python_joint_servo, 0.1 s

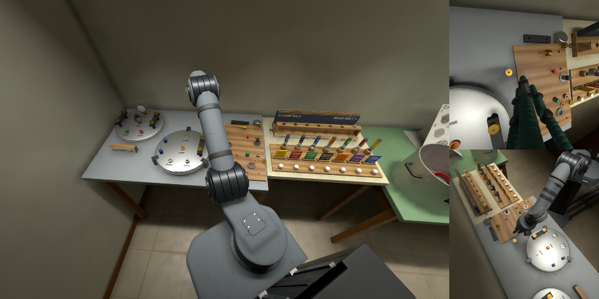R joints -5 17 54 74 -45 53 -10, 691 -194 135, 9 -39 -92, 7 -91 40, 23. Torso joints 823. Base. Head -28 51. Camera 7 133 832, 55 -30 -78, -47 -88 0
arm.servo_j([-0.094, 0.297, 0.941, 1.296, -0.782, 0.931, -0.179])
arm.gripper.move(0.023)
torso.move(0.823)
base.move(0.000, 0.000, 0.000)
head.move(-0.490, 0.893)

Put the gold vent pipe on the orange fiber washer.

arm.servo_j([-0.016, 0.248, 0.968, 1.317, -0.895, 0.861, -0.493])
